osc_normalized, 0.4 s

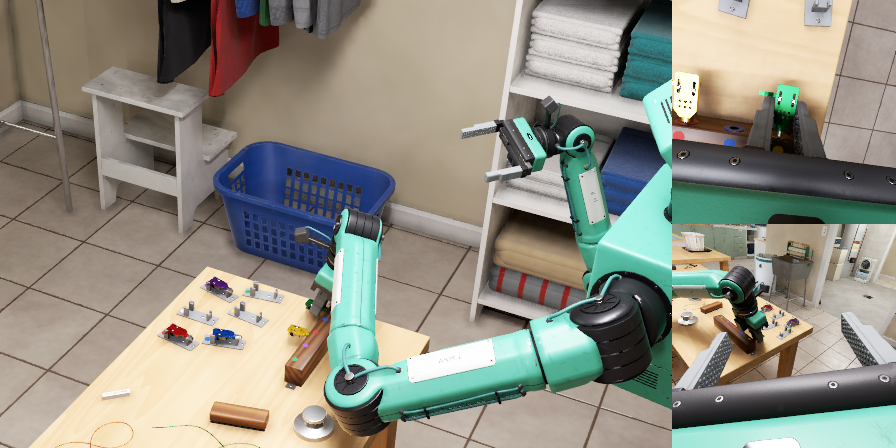R 502 -152 288, 61 79 -7, 77 -56 29, 110. L 659 160 33, 33 6 -94, 17 -99 0, 19. Camera -241 1585 1321, 44 -71 -55, -83 -55 5

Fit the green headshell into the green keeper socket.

[0.003, 0.000, -0.001, 0.000, 0.000, 0.000, -1.00, 0.062, 0.050, 0.045, 0.000, 0.000, 0.000, 1.00]
